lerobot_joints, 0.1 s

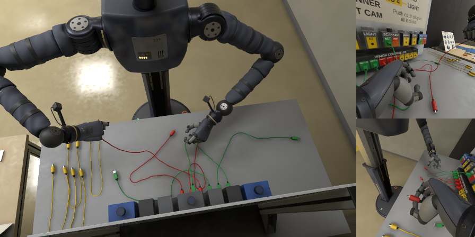R joints 90 77 -110 116 127 -69 -57, 302 -261 217, -42 0 -91, 0 100 0, 3, tips 17 34 106, 18 58 108, 6 45 62, -10 42 56, -22 42 51. L joints 14 63 -62 117 -48 3 138, 360 101 109, -9 -74 -66, -91 33 -24, 12, tips 18 -28 107, 18 -67 108, 6 -43 74, -10 -40 66, -21 -39 60. Torso joints 853. Base. Camera 709 10 1108, -40 7 -91, 15 99 1
{"right_j1.pos": 90.2, "right_j2.pos": 77.0, "right_j3.pos": -110.2, "right_j4.pos": 116.3, "right_j5.pos": 127.0, "right_j6.pos": -69.4, "right_j7.pos": -56.8, "right_grip.pos": 3, "right_thumb_x.pos": 17.2, "right_thumb_y.pos": 33.8, "right_thumb_z.pos": 105.6, "right_index_x.pos": 18.3, "right_index_y.pos": 58.2, "right_index_z.pos": 108.5, "right_middle_x.pos": 6.2, "right_middle_y.pos": 45.1, "right_middle_z.pos": 62.5, "right_ring_x.pos": -10.1, "right_ring_y.pos": 42.2, "right_ring_z.pos": 56.0, "right_little_x.pos": -21.8, "right_little_y.pos": 41.9, "right_little_z.pos": 50.6, "left_j1.pos": 13.8, "left_j2.pos": 63.3, "left_j3.pos": -62.1, "left_j4.pos": 117.1, "left_j5.pos": -47.7, "left_j6.pos": 3.2, "left_j7.pos": 138.2, "left_grip.pos": 13, "left_thumb_x.pos": 17.6, "left_thumb_y.pos": -27.8, "left_thumb_z.pos": 106.7, "left_index_x.pos": 17.8, "left_index_y.pos": -66.9, "left_index_z.pos": 107.6, "left_middle_x.pos": 6.1, "left_middle_y.pos": -43.4, "left_middle_z.pos": 74.5, "left_ring_x.pos": -9.9, "left_ring_y.pos": -40.1, "left_ring_z.pos": 66.3, "left_little_x.pos": -21.2, "left_little_y.pos": -39.1, "left_little_z.pos": 59.8, "t1.pos": 852.7, "forward.pos": 0.0, "left.pos": 0.0, "turn_left.pos": 0.0}

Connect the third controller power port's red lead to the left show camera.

{"right_j1.pos": 90.1, "right_j2.pos": 76.9, "right_j3.pos": -110.3, "right_j4.pos": 116.3, "right_j5.pos": 127.0, "right_j6.pos": -69.4, "right_j7.pos": -56.9, "right_grip.pos": 0, "right_thumb_x.pos": 18.6, "right_thumb_y.pos": 44.4, "right_thumb_z.pos": 100.6, "right_index_x.pos": 21.3, "right_index_y.pos": 45.0, "right_index_z.pos": 101.0, "right_middle_x.pos": 6.3, "right_middle_y.pos": 44.7, "right_middle_z.pos": 62.8, "right_ring_x.pos": -10.2, "right_ring_y.pos": 42.4, "right_ring_z.pos": 55.8, "right_little_x.pos": -21.4, "right_little_y.pos": 41.9, "right_little_z.pos": 50.5, "left_j1.pos": 20.9, "left_j2.pos": 62.6, "left_j3.pos": -66.3, "left_j4.pos": 114.5, "left_j5.pos": -53.2, "left_j6.pos": 12.2, "left_j7.pos": 141.3, "left_grip.pos": 13, "left_thumb_x.pos": 17.1, "left_thumb_y.pos": -27.4, "left_thumb_z.pos": 106.1, "left_index_x.pos": 17.7, "left_index_y.pos": -67.0, "left_index_z.pos": 107.6, "left_middle_x.pos": 6.0, "left_middle_y.pos": -43.5, "left_middle_z.pos": 74.0, "left_ring_x.pos": -10.1, "left_ring_y.pos": -40.1, "left_ring_z.pos": 65.6, "left_little_x.pos": -20.6, "left_little_y.pos": -39.2, "left_little_z.pos": 59.8, "t1.pos": 853.2, "forward.pos": 0.0, "left.pos": 0.0, "turn_left.pos": 0.0}
